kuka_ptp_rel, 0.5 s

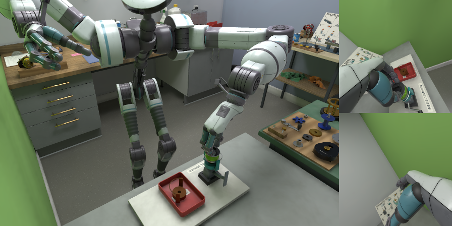R joints 56 140 -25 135 -55 -13 -108, 595 -349 519, 57 73 -38, 82 -54 19, 119, tips 21 -14 152, 30 130 154, 6 130 155. L joints 129 45 -98 106 97 -49 -4, 725 48 174, 0 0 -100, -45 89 0, 25, tips 22 -36 153, 33 -81 155, 9 -80 154. Torso joints 378. Base. Camera 1271 -335 735, -78 31 -54, 37 93 0

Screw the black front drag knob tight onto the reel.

R: PTP_REL {A1 0.27, A2 -0.15, A3 -0.06, A4 -0.06, A5 -0.12, A6 0.24, A7 0.06}
L: PTP_REL {A1 -7.28, A2 -7.31, A3 9.72, A4 -15.31, A5 21.93, A6 -22.86, A7 -51.95}
L: GRIP(10.2)
